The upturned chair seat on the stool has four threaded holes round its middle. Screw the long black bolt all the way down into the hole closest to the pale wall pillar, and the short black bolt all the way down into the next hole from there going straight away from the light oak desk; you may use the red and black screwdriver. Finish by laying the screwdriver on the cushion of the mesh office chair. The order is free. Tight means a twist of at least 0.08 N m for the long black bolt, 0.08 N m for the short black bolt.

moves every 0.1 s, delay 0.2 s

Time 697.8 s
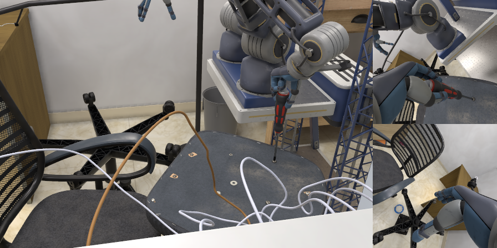C531 R478583554500600500402500482081t513490603i518589604m503590605r489590602e562506608 L562609463499600504518504402020t512480604i519449605m504446605r492463546e522526495

hold
L501502500
L501501500
L501500500
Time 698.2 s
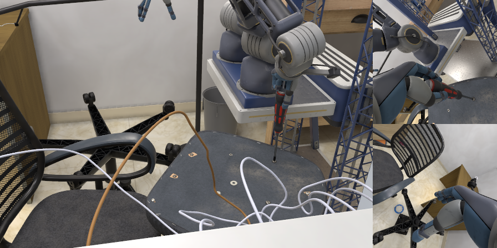C531 R478583554500600500402500482081t513490603i518589604m503590605r489590602e562506608 L562609463500600504496504400020t512480604i519449605m503446605r492463546e522526496

L501498500500497500500t497478493i499504498m501515493
L500498501500477501500
L500498501500455501500e506508482
L500499501500445501500
L499499501500443501500
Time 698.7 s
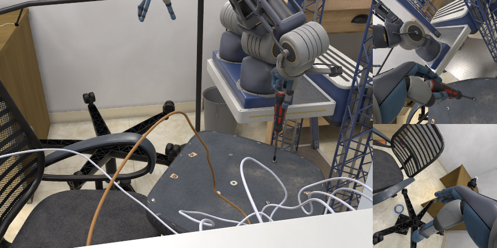C531 R478583554500600500402500482081t513490603i518589604m503590605r489590602e562506608 L561609463499600504521504402020t511480604i519449604m505446605r492463547e523527493

L499499501500442501500e506501494
L499499500500442501500e504496502
L499499499500443500500e508487514
L499499499500443500500
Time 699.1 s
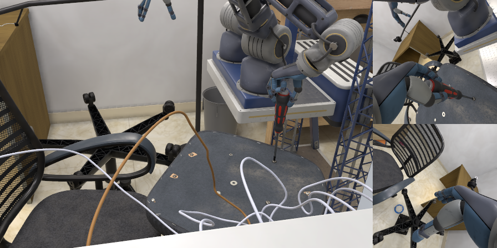C531 R478583554500600500402500482081t513490603i518589604m503590605r489590602e562506608 L561609463496600501588504453020t511481604i518449604m505446605r492463547e526528490

L500499500500442501500e485496520
L500499500499446501500t500477493i500503499
L500501499499467500500
L500503500500493500500
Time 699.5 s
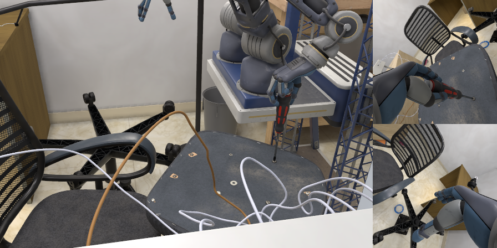C531 R478583554500600500402500482081t513490603i518589604m503590605r489590602e562506608 L560609463496600498593505537020t510481604i519449604m505446605r492463547e521525499

L501503501500523500500e515498487
L501503502500547500500
L502502501500557500500e524500478
L502502501500560500500
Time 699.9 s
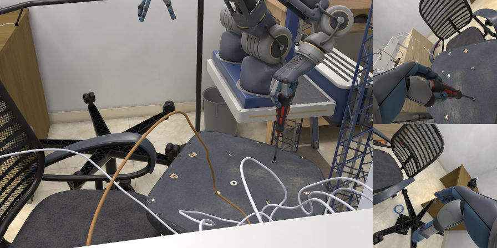C531 R478583554500600500402500482081t513490603i518589604m503590605r489590602e562506608 L560609463496600497594505533020t512480604i519449604m505446605r492463547e525524496

L502502501501560500500
L502502501501560500500e500507490
L503502500500561500500
L502502500500561500500t491479493i499506499m501514494e486507502
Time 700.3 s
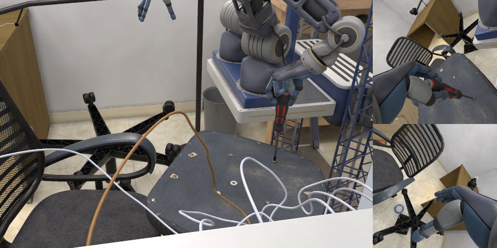C531 R478583554500600500402500482081t513490603i518589604m503590605r489590602e562506608 L561609463496600501587504450020t517479604i519448604m504446605r492464547e529526491

L502502499501561500500
L502502499501557500500t488479493i499507498
L502501499501537500500
L501501499500516500500t486479492m500513494
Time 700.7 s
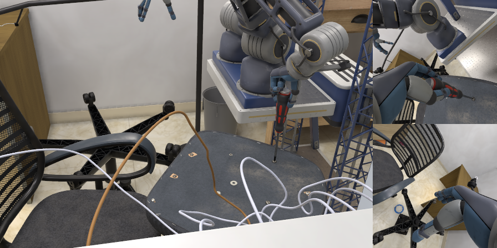C531 R478583554500600500402500482081t513490603i518589604m503590605r489590602e562506608 L561609463499600504518504402020t520479604i519447605m505446605r492464547e524526495

hold
hold
L500499500
L500498500501498500500t491479493i499505499
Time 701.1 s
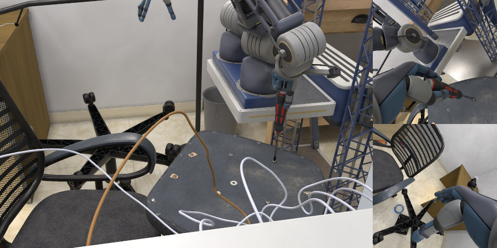C531 R478583554500600500402500482081t513490603i518589604m503590605r489590602e562506608 L562609463500600504497504400020t515479604i519448605m505445605r492464547e523525497

L501498500501477501500m499516493
L500498501500455501500e505508481
L500499501500445501500
L499499501500447501500t498477493i500502499r500501500
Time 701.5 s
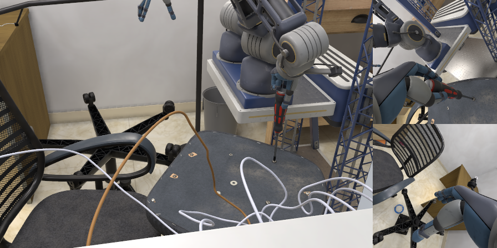C531 R478583554500600500402500482081t513490603i518589604m503590605r489590602e562506608 L562609463499600504521504402021t509481604i519450605m506445605r492463547e524527493

L500501500500467501500
L500503500500491501500t500476493
L501503501500515501500
L502503501500532500500
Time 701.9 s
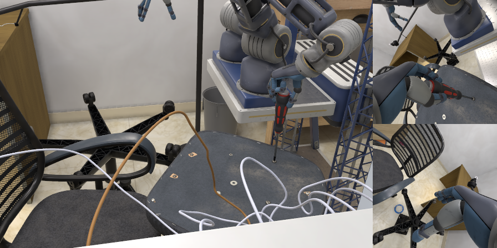C531 R478583554500600500402500482081t513490603i518589604m503590605r489590602e562506608 L561609463497600502573504432021t508482604i519451604m505446605r491463547e527527490

L501503500500540500500t501476493i499500500e491503504
L501503499501541500500
L501503499501540500500
L501502499500537500500i500504499
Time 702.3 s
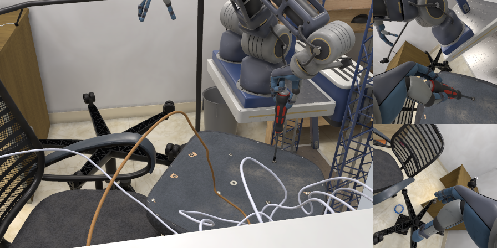C531 R478583554500600500402500482081t513490603i518589604m503590605r489590602e562506608 L561609463498600503537504407021t511481605i519449605m505446605r492463546e524527492

L501502500500525500500
L501502500t492478493
hold
hold
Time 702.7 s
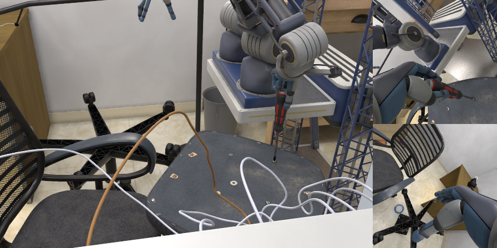C531 R478583554500600500402500482081t513490603i518589604m503590605r489590602e562506608 L562609463500600504498504400020t516479604i519448605m504446605r492464547e523525496

L501497500
L499490500t490479492m501515493
L491480499500501501500m501516492
L480473497500499502500
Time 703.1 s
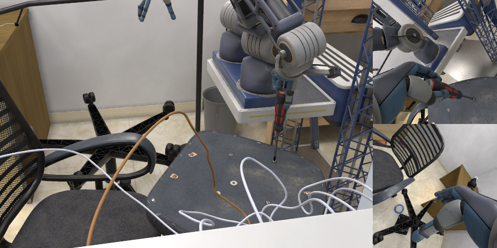C531 R478583554500600500402500482081t513490603i518589604m503590605r489590602e562506608 L562608463500600504497504400020t512480604i519449605m504445605r492464547e523525497

L465474495500495503500t499477493i500501500m498515493
L452478493500491505500
L445483492500489506500t506478493i500501499
L443486492500487507500e487505505
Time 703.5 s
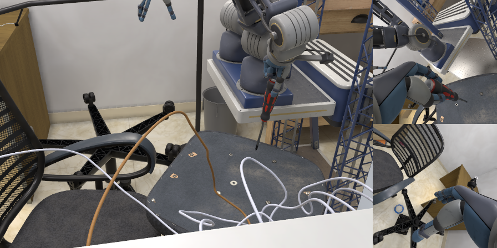C531 R478583554500600500402500482081t513490603i518589604m503590605r489590602e562506608 L550598461497600504502504400020t504480604i519450605m506445605r492464547e522522503

L442489493499487507500t507478493i499501499m499517492
L441491493499487507500e497500506
L441494494499487507500e503497505
L441498494498486508500e503497504
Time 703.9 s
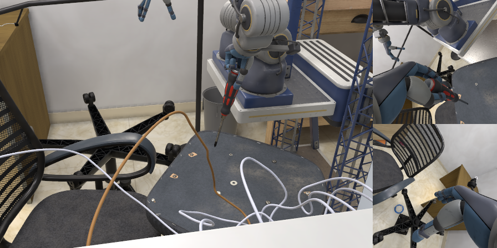C531 R478583554500600500402500482081t513490603i518589604m503590605r489590602e562506608 L524593457487599501520504402020t508479604i519449604m504444605r492464547e518523505

L440503495497486508500e495501504
L441506496497487507500
L442511497497487506500
L442515497497487506500
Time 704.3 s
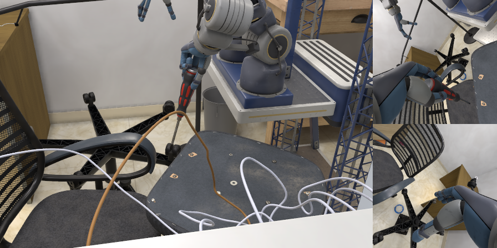C531 R478583554500600500402500482081t513490603i518589604m503590605r489590602e562506608 L498593453477597495539504408020t510479604i519448604m504444605r492464547e516524507

L443519498496487506500
L445522498496487506500
L446525499496487506500
L446528500495488506500t502479494i500504499m501518491
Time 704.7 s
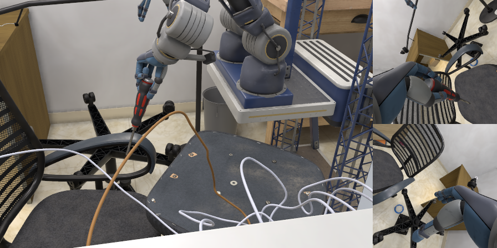C531 R478583554500600500402500482081t513490603i518589604m503590605r489590602e562506608 L472600451471595486555504417020t510479604i519448604m504444605r492464547e508529510

L447531500495488505500e474521508
L448532501496488504500e473524508
L449533501495489504500t503478493m497517492e475526507
L451535500495489504500e477527507
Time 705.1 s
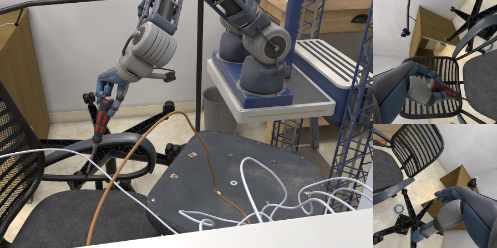C531 R478583554500600500402500482081t513490603i518589604m503590605r489590602e562506608 L448612450468592475569504428021t510480604i519449604m508445605r492464547e497538512

L451536500495489504500e477530506
L454538500495490504500e477533505
L464543496496492503500
L475549490497495502500
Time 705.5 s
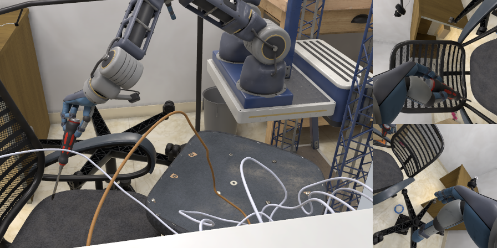C531 R478583554500600500402500482081t513490603i518589604m503590605r489590602e562506608 L426627450468588465579504439020t511480604i519449604m505445605r492464547e487551514

L485554486
L491554486
L496547490
L499539495
